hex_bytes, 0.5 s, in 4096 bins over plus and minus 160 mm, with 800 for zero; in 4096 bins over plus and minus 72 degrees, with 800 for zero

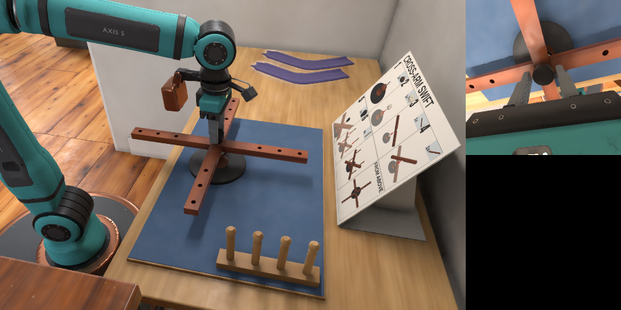R -30 489 671, 1 100 0, -24 0 -97, 43. Camera 609, 1 64 77, 100 -2 0

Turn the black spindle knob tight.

80D8048008037FE836C77
